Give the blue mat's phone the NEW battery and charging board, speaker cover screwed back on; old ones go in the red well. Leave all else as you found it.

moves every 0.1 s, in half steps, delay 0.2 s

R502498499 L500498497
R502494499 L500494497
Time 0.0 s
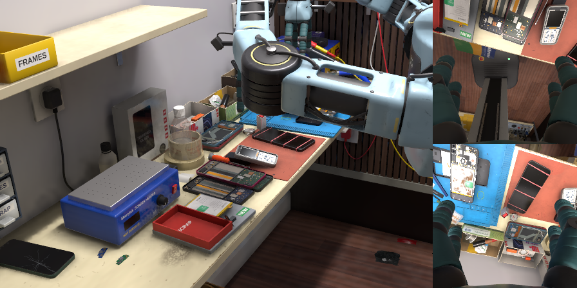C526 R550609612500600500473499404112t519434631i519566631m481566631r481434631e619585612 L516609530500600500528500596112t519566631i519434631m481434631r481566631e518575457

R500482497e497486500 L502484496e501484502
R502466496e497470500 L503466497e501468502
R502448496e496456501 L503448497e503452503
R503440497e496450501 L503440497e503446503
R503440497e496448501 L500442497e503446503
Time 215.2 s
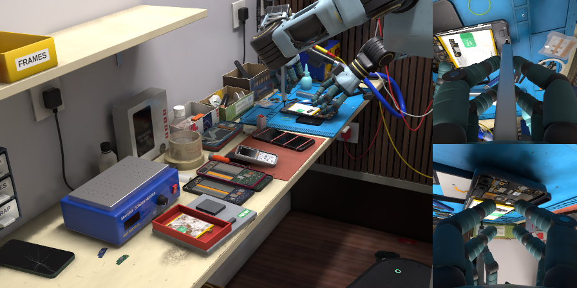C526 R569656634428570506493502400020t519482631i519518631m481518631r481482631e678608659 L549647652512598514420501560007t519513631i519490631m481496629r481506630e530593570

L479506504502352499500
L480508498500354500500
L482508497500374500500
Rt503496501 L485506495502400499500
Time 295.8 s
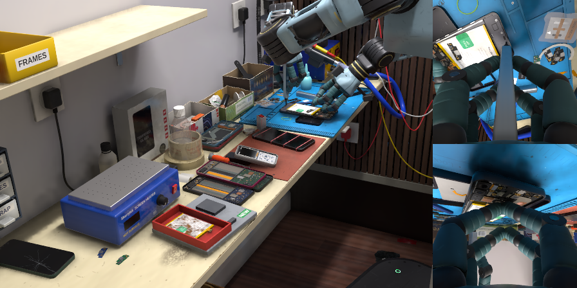C526 R569657634429570505493500400000t517492628i519502626m481505628r481494628e678608659 L551647655511599508435501576007t519513631i519490631m481495630r481506630e535592576

L479510504500350500500
L478512499500350500500
L479512496500356500500
L482512494502374499500
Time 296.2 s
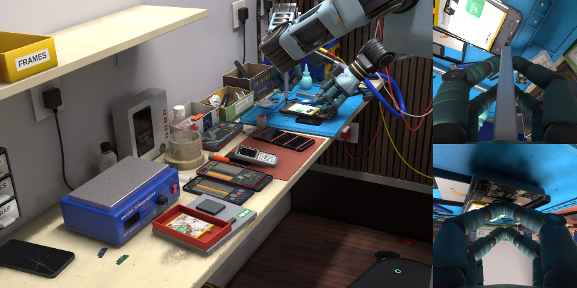C526 R569657634429570505493500400000t517492628i519502626m481505628r481494628e678608659 L548647657502599514400501502007t519513631i519490631m481495630r481506630e536595573

L487510494502402499500
L491504496500438500500
L496496498500472500500
L502492499501512502500
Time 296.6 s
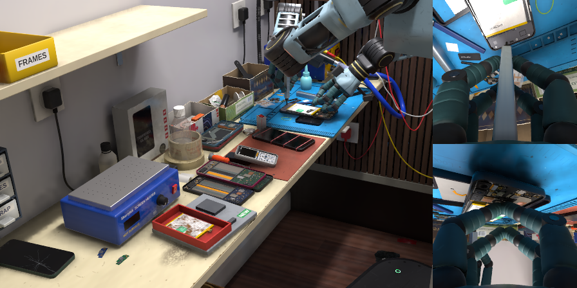C526 R569657634429570505493500400000t517492628i519502626m481505628r481494628e678608659 L545647657493599512421502439007t519513631i519490631m481495630r481506630e539598574

L507490503501548502500
L510490505500590500500e487490494
L515494502500622500500
L517498501499642498500
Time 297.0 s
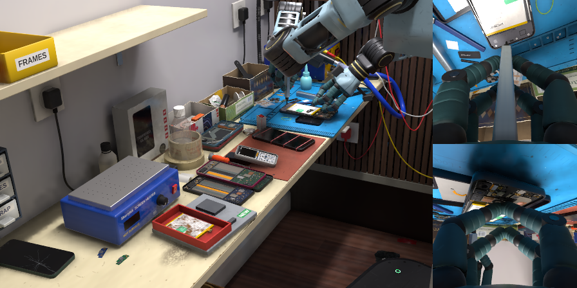C526 R569657634429570505493500400000t517492628i519502626m481505628r481494628e678608659 L545646657493599513416501445007t519513631i519490631m481495630r481506630e538598573

L517500494502650499500
L515502491500652500500
L514498484500652500500
L510500482500654500500
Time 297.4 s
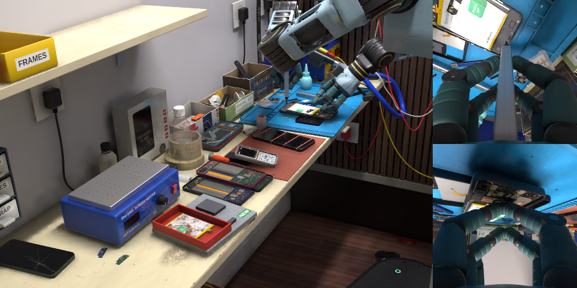C526 R569657634429570505493500400000t517492628i519502626m481505628r481494628e678608659 L548645656505599514402502521007t519513631i519490631m481495630r481506630e536595573

L506500480499654498500
L504500476499654498500
L502498476499652498500
L497498472500652500500e499480514
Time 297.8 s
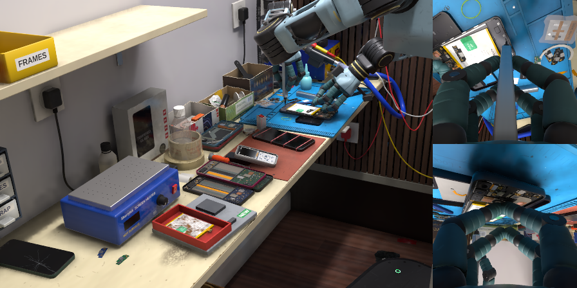C526 R569657634429570505493500400000t517492628i519502626m481505628r481494628e678608659 L550645653513599505454502589007t519513631i519490631m481495630r481506630e533591574

L493498474500654500500e502482515
L489498474500654500500
L484498477500654500500
L479500480499652498500i501524487
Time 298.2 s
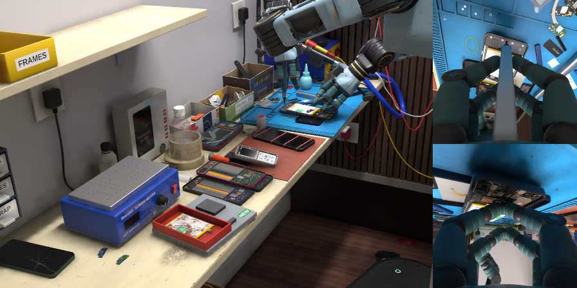C526 R569657634429570505493500400000t517492628i519502626m481505628r481494628e678608659 L550645648512599493539502592007t519513631i519490631m481495630r481506630e533587577

L476500484499652498500i501524487
L477500488498652501500i501524487
L475500494500654500500i501524487
L474500499500654500500i501524487
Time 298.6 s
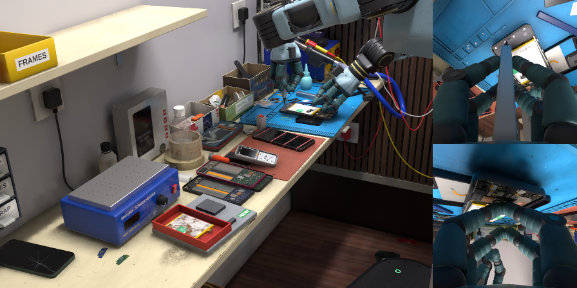C526 R569657634429570505493500400000t517492627i519502626m481505628r481494628e678608659 L546645645503599486596502529007t519513631i519490631m481495630r481506630e532583579

L477500505500654500500i501524487
L481500511500652500500i501524487
L485500514500652500500i501524487e486486492
L490500518498652501500i501524487e487488489
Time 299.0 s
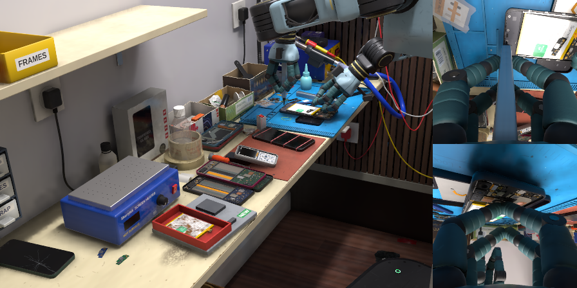C526 R569657634429570505493500400000t517492627i519502626m481505628r481494628e678608659 L541645646490599489583502444007t519513631i519490631m481495630r481506630e530579578

L495500519498644501500i501524487
L498504513500604500500i501524487
L500508507500558500500i501524487
L501516502i501524487
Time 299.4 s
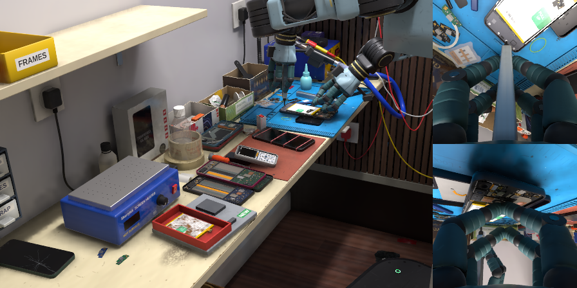C526 R569657634429570505493500400000t517492627i519502626m481505628r481494628e678608659 L540645649485599500513502401007t519513631i519490631m481495630r481506630e528577577

L500518500i501524487
L500514500i501524487
Li502524487
Li502524487
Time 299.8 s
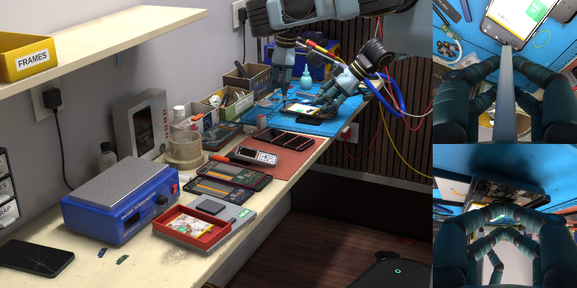C526 R569657634429570505493500400000t517492627i519502626m481505628r481494628e678608659 L540647650485599503496502400007t519513631i519490631m481495630r481506630e527577576

Li502524487
Li502524487
Li502524487
L499504498i502524487
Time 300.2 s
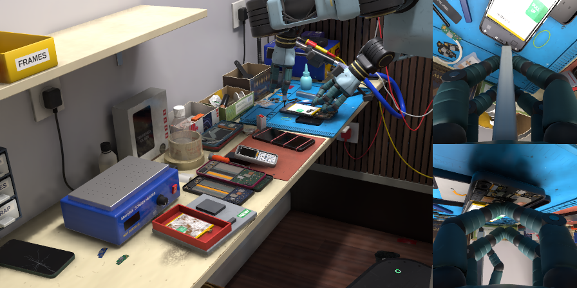C526 R569657634429570505493500400000t517492628i519502626m481505628r481494628e678608659 L540647650486599503496502400007t519513631i519490631m481495630r481506630e527577576

L499496498i502524487
L499492498i502524487
L500492500i502524487
L498496501i502524487
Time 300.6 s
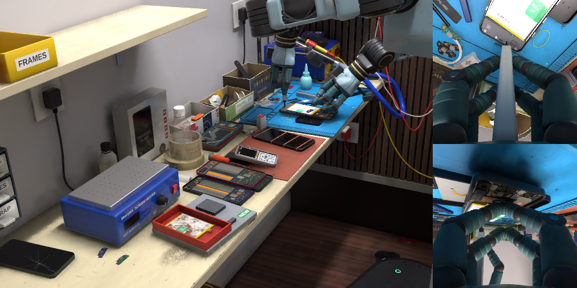C526 R569657634429570505493500400000t517492627i519502626m481505628r481494628e678608659 L540647650486599503496502400007t519513631i519490631m481495630r481506630e527577576

L498502501i502524487
L500508500i502524487
L500514500i502524487
L500514500i502524487
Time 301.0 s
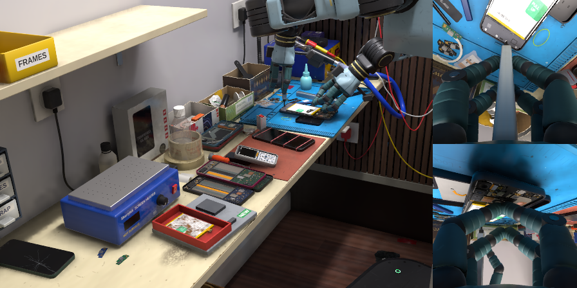C526 R569657634429570505493500400000t517492627i519502626m481505628r481494628e678608659 L540646650485599502497502400007t519513631i519490631m481495630r481506630e527576576

Li502524487
Li502524487
Li502524487
Li502524487
L499510498499500503500i502524487
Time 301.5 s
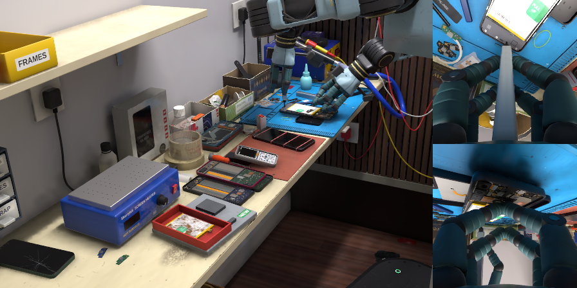C526 R569657634429570505493500400000t517492628i519502626m481505628r481494628e678608659 L540647650486599503497502400007t519513631i519490631m481495630r481506630e527577577

Li502524487
Li502524487
L499510498500496500500i502524487
L498510497500476500500i502524487
L498510492500450500500i502524487
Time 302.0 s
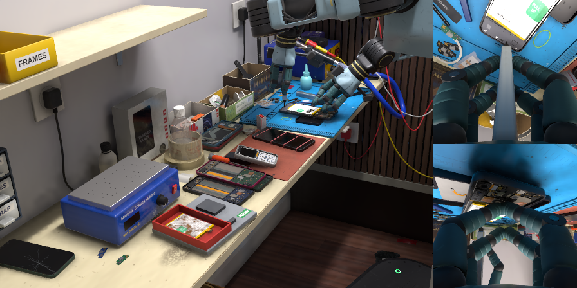C526 R569657634429570505493500400000t517492628i519502626m481505628r481494628e678608659 L540647650485599503497502400007t519513631i519490631m481495630r481506630e527577577

L498510489498412501500i502524487
L501510486498382501500t500484493i502524487
L505510485498362501500i502524487
L511510487498354501500i502524487
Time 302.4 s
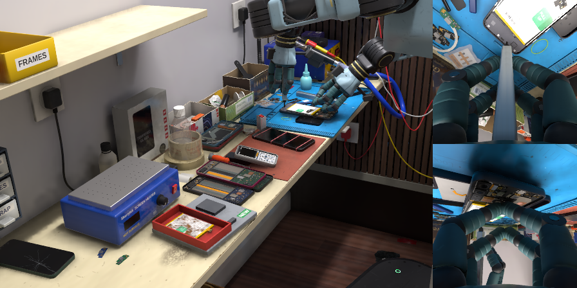C526 R569657634429570505493500400000t517492628i519502626m481505628r481494628e678608659 L540647648486599498528502404007t519513631i519490631m481495630r481506630e528578577

L513510487499352503500i502524487
L515510491499352503500i502524487e516526504
L517510494499350503500i502524487e515530498
L517510497498350501500i502524487
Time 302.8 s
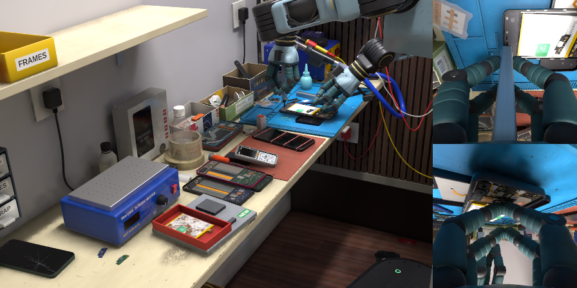C526 R569657634429570505493500400000t517492628i519502626m481505628r481494628e678608659 L542647646492599487589501454007t518513631i519490631m481495630r481506630e531580579

L517510501498350501500i502524487
L515510505500350500500i502524487
L515510510500350500500i502524487
L512510512500350500500i502524487
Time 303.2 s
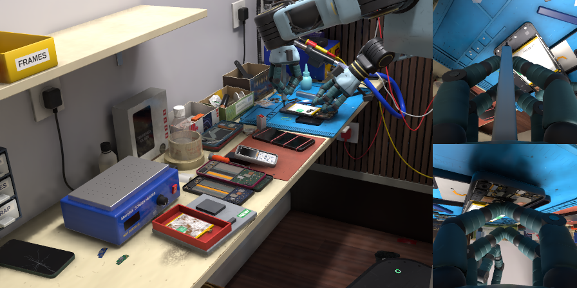C526 R569657634429570505493500400000t517492628i519502626m481505628r481494628e678608659 L546647645504599485593502536007t518513631i519490631m481495630r481506630e533584579

L507510515499352498500i501524487
L503510517499352498500i501524487
L500510519499352498500i501524487
L495510519499350498500i501524487e502532476
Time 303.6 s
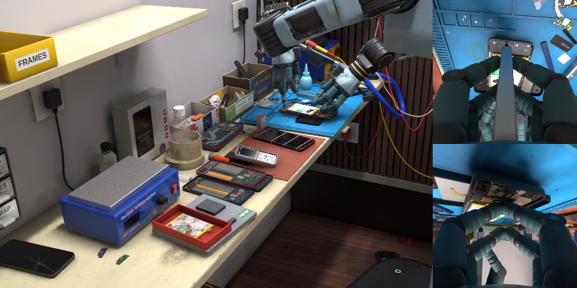C526 R569657634429570505493500400000t517492628i519502626m481505628r481494628e678608659 L548647647513599494535501594007t518513631i519490631m481495630r481506630e532587576

L493508519499350498500i501524487
L489510516500350500500i501524487
L485510514500350500500i501524487
L482510513500350500500i501524487
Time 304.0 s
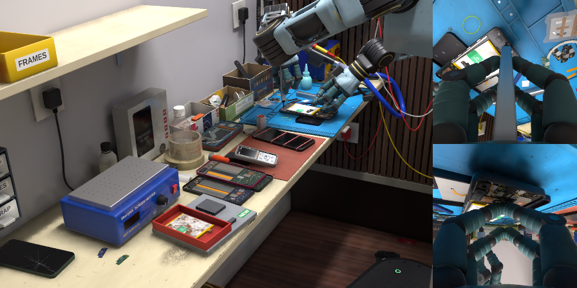C526 R569657634429570505493500400000t517492628i519502626m481505628r481494628e678608659 L549647651514599506453502588007t518513631i519490631m481495630r481506630e532592573

L479510508502350499500i501524487
L480510505500352500500i501525487
L479510501500352500500i501525486e524532493
L480510498500356500500
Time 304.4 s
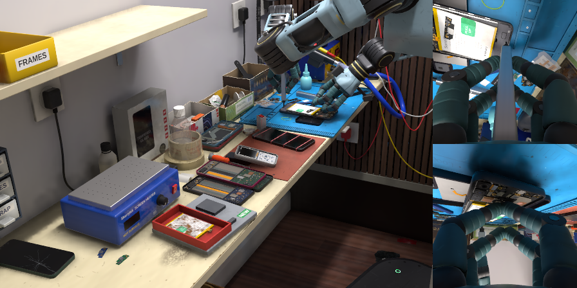C526 R569657634429570505493500400000t517492628i519502626m481505628r481494628e678608659 L546647653505599514403502523007t518513631i519490631m481495630r481506630e533595570

L481510495500374500500
L487508494501400502500
L490502495501436502500
L495496496501472502500
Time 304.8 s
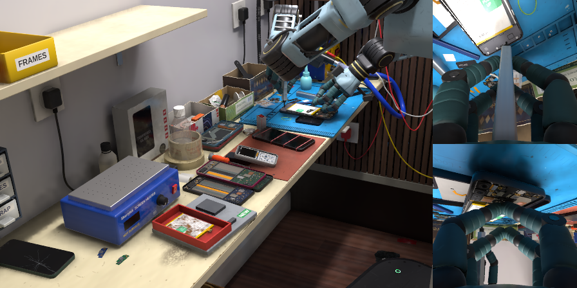C526 R569657634429570505493500400000t517492628i519502626m481505628r481494628e678608659 L543647653494599513415502448007t518513631i519490631m481495630r481506630e537600570

L499492498503512501500
L502492503502548499500
L509492506500590500500
L513496506500622500500
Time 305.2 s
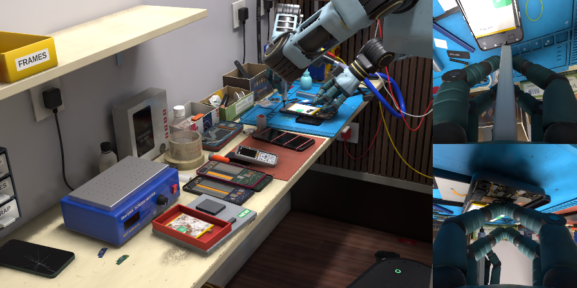C526 R569657634429570505493500400000t517492627i519502626m481505628r481494628e678608659 L542646653492599513422502437007t518513631i519490631m481495630r481506630e538601570

L517500501500642500500
L518500499500650500500
L517500494500652500500
L517500490500654500500
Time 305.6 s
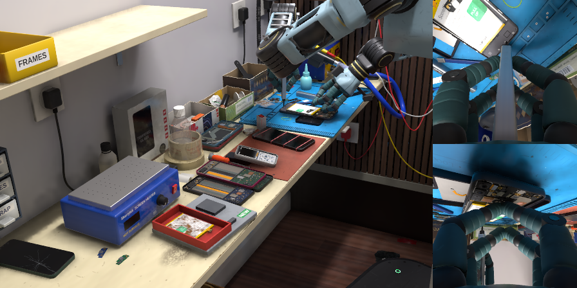C526 R569657634429570505493500400000t517492627i519502626m481505628r481494628e678608659 L545646653502599515400502500007t519513631i519490631m481495630r481506630e534597569

L516500488500654500500
L512498486499654498500e501476521
L508498483499652498500
L503500482499652498500
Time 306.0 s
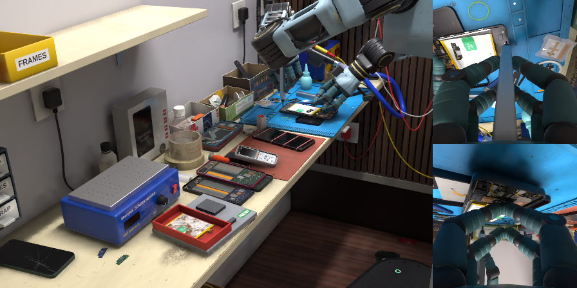C526 R569657634429570505493500400000t517492627i519502626m481505628r481494628e678608659 L548646651512599508436501577007t519513631i519490631m481495630r481506630e531593571

L499500479500652500500
L495500480500654500500
L490498480500654500500
L487498482500654500500
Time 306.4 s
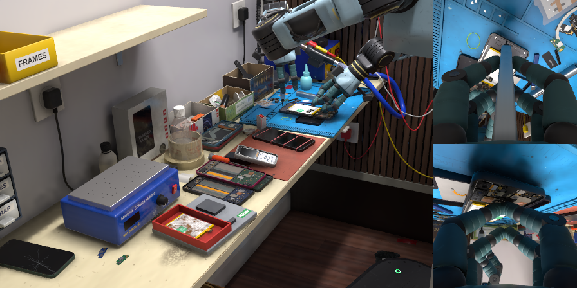C526 R569657634429570505493500400000t517492627i519502626m481505628r481494628e678608659 L548646648514599495518502598007t519513631i519490631m481495630r481506630e532589575

L484500486499652498500
L482500490499652498500
L480500494500652500500
L480498498500654500500e495484503
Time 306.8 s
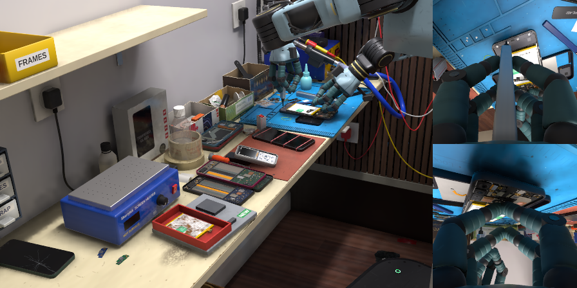C526 R569657634429570505493500400000t517492627i519502626m481505628r481494628e678608659 L546646645506599486587502549007t519513631i519490631m481495630r481506630e532584578

L479498504500654500500
L482500509500654500500
L484500512500652500500
L487502513500652500500
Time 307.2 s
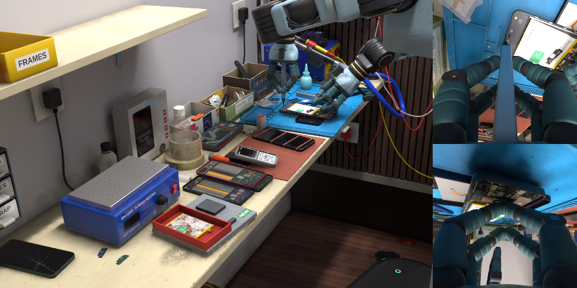C526 R569657634429570505493500400000t517492627i519502626m481505628r481494628e678608659 L542645645493599487593502464007t519513631i519490631m481495630r481506630e531581579

L490500515498652501500
L494500518498644501500
L497504514500604500500
L498508508499558498500
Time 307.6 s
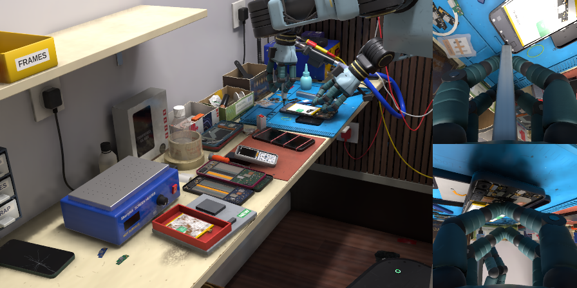C526 R569657634429570505493500400000t517492627i519502626m481505628r481494628e678608659 L540646648485599497532502405007t519513631i519490631m481495630r481506630e528577578

L498514504
L500514500
L500512500
hold
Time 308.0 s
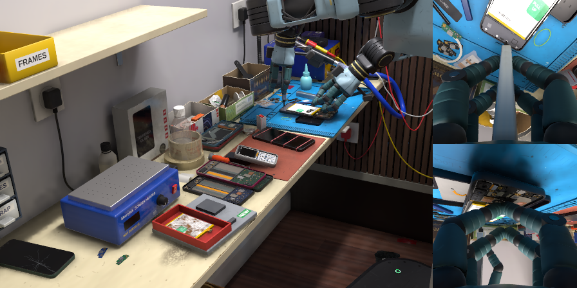C526 R569657634429570505493500400000t517492627i519502626m481505628r481494628e678608659 L540647650485599502497502400007t519513631i519490631m481495630r481506630e527576577

hold
hold
L499510494500476500500
L499510491500448500500
L501510486500410500500e512522504
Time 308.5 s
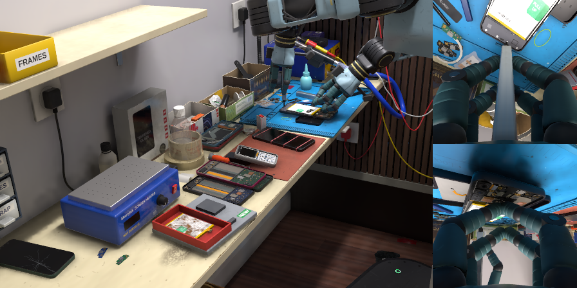C526 R569657634429570505493500400000t517492628i519502626m481505628r481494628e678608659 L540647650485599502496502400007t518513631i519490631m481495630r481506630e527576577

L506510482498380501500
L507510481498362501500
L513510483498354501500
L515510486498350501500
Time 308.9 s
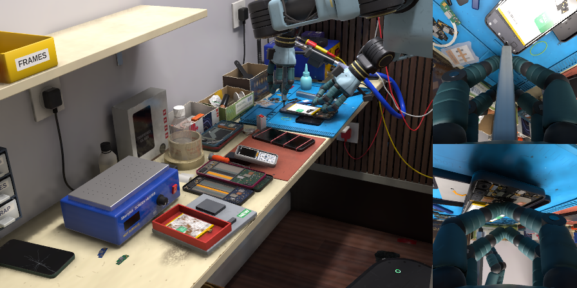C526 R569657634429570505493500400000t517492628i519502626m481505628r481494628e678608659 L540647648486599496536502407007t518513631i519490631m481495630r481506630e529578578

L517512490498350501500
L519512493498350501500
L520510497498350501500
L519510500498350501500
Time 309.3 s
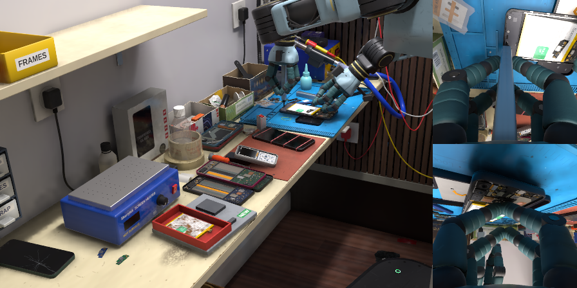C526 R569657634429570505493501400000t517492628i519502626m481505628r481494628e678608659 L542647645494599487593501464007t518513631i519490631m481495630r481506630e531581579

L518510506498350501500
L515512510497350499500e505530485
L513510513499350498500e503534482
L509510515499350498500
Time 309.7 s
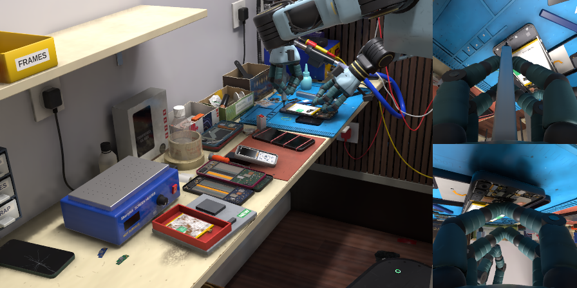C526 R569657634429570505493500400000t517492628i519502626m481505628r481494628e678608659 L546647645505599486589501546007t518513631i519490631m481495630r481506630e532584578

L508510516499350498500
L504510518497350499500
L500510519499350498500
L494510518499350498500
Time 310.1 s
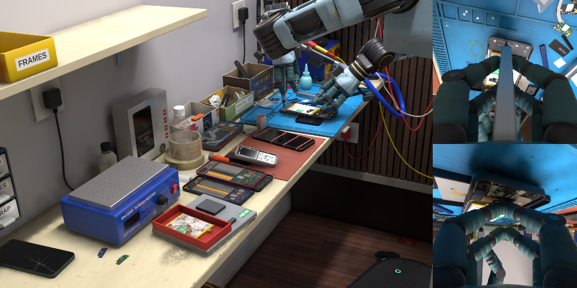C526 R569657634429570505493500400000t517492628i519502626m481505628r481494628e678608659 L549647647514599495525501597007t518513631i519490631m481495630r481506630e532589575

L490510518499350498500e507532477
L485512514499350498500
L482512513499350498500
L480512510500350500500
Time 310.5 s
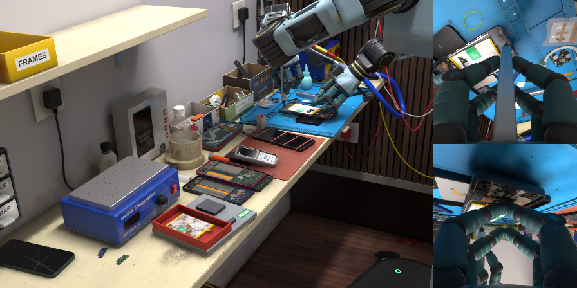C526 R569657634429570505493500400000t517492628i519502626m481505628r481494628e678608659 L549647651513599507444501583007t518513631i519490631m481495630r481506630e532593572

L478512506500350500500
L477512500500350500500
L478510495502354499500
L481512493502374499500
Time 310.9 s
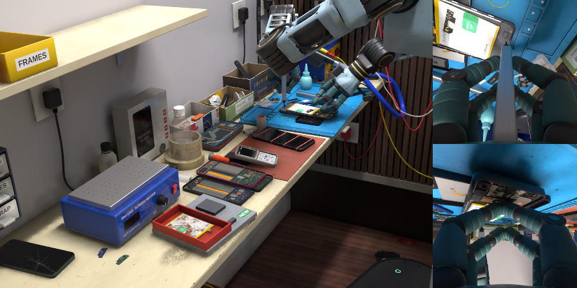C526 R569657634429570505493500400000t517492628i519502626m481505628r481494628e678608659 L546647654503599514401501513007t518513631i519490631m481495630r481506630e534597570

L486510492500400500500
L491504494500436500500
L495496496500470500500
L500492500501512502500e501502497
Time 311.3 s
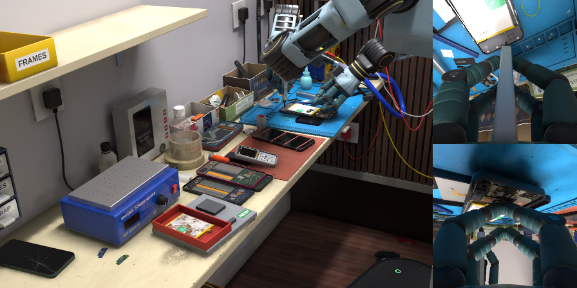C526 R569657634429570505493500400000t517492628i519502626m481505628r481494628e678608659 L543647653493599514418502443007t518513631i519490631m481495630r481506630e537600570

L502492503500548500500
L509492506500590500500
L515496505500622500500
L518498503500642500500
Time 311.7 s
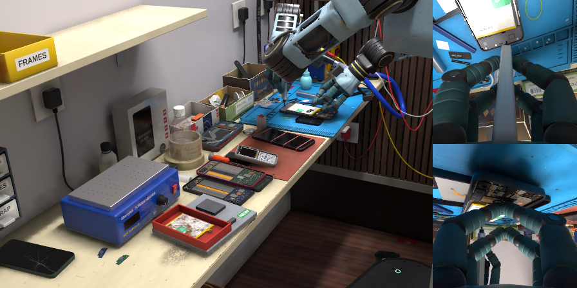C526 R569657634429570505493500400000t517492627i519502626m481505628r481494628e678608659 L542646653493599513419502441007t518513631i519490631m481495630r481506630e537600570

L521500499500650500500
L520500495500652500500
L520500490500652500500
L515498486502652499500
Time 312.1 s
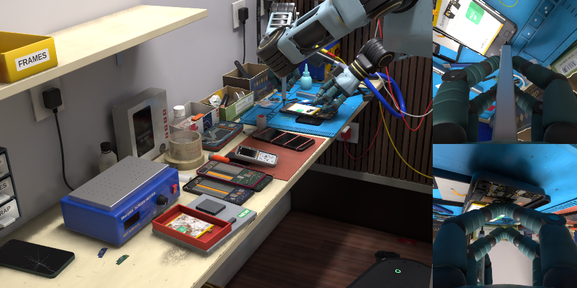C526 R569657634429570505493500400000t517492627i519502626m481505628r481494628e678608659 L546646654503599515401502511007t519513631i519490631m481495630r481506630e534596570

L511498484501654497500e496478516
L507498481499654498500
L504500479500654500500
L499500479500652500500
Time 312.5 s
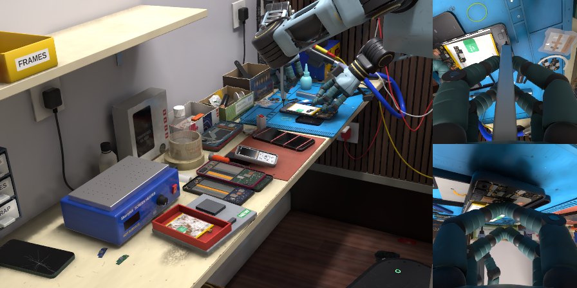C526 R569657634429570505493500400000t517492627i519502626m481505628r481494628e678608659 L549646651513599507445501583007t519513631i519490631m481495630r481506630e532592572

L496500479500652500500
L490500480500654500500
L487502482500654500500
L484500486500654500500
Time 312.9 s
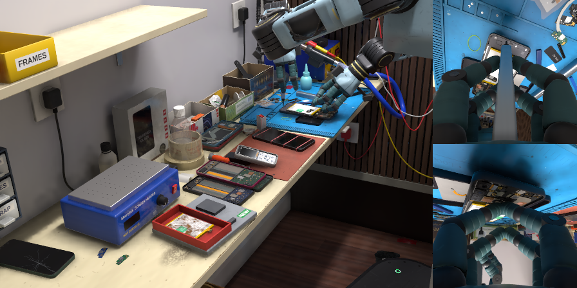C526 R569657634429570505493500400000t517492627i519502626m481505628r481494628e678608659 L549646647514599494529502596007t519513631i519490631m481495630r481506630e532588576

L482500490500652500500
L478500495500652500500
L477500497500654500500e494482506
L476500503500654500500e491482501
